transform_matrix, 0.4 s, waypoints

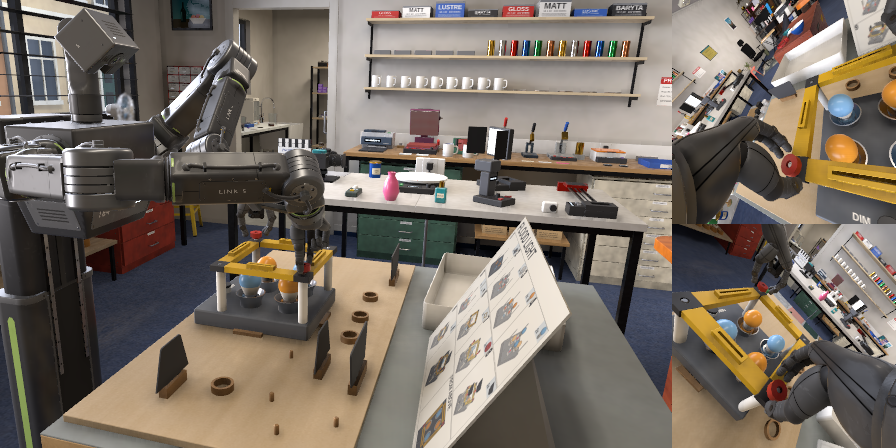R 592 -120 165, 0 0 -100, -12 99 0, 33, tips 13 17 105, 20 62 105, 5 63 105, -8 34 55, -17 32 50. L 425 53 164, 0 1 -100, -75 -66 0, 33, tips 12 -16 104, 20 -62 105, 5 -63 105, -8 -33 55, -18 -33 50. Base. Camera 859 -964 476, -23 94 -26, 97 25 3
right matrix: -0.993 -0.117 -0.002 0.592 -0.117 0.993 0.003 -0.120 0.001 0.003 -1.000 0.165; gripper: 0.033; thumb: 0.013 0.017 0.105; index: 0.020 0.062 0.105; middle: 0.005 0.063 0.105; ring: -0.008 0.034 0.055; little: -0.017 0.032 0.050
left matrix: 0.656 -0.755 -0.001 0.425 -0.755 -0.656 0.005 0.053 -0.004 -0.003 -1.000 0.164; gripper: 0.033; thumb: 0.012 -0.016 0.104; index: 0.020 -0.062 0.105; middle: 0.005 -0.063 0.105; ring: -0.008 -0.033 0.055; little: -0.018 -0.033 0.050
base: 0.000 0.000 0.000

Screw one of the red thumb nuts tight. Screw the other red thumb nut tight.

right matrix: -0.996 -0.088 -0.004 0.591 -0.088 0.996 0.004 -0.121 0.003 0.005 -1.000 0.162; gripper: 0.018; thumb: 0.013 0.025 0.105; index: 0.020 0.054 0.105; middle: 0.005 0.054 0.105
left matrix: 0.639 -0.769 0.001 0.425 -0.769 -0.639 0.004 0.053 -0.002 -0.004 -1.000 0.162; gripper: 0.020; thumb: 0.013 -0.023 0.104; index: 0.020 -0.053 0.105; middle: 0.006 -0.055 0.105; little: -0.017 -0.033 0.050
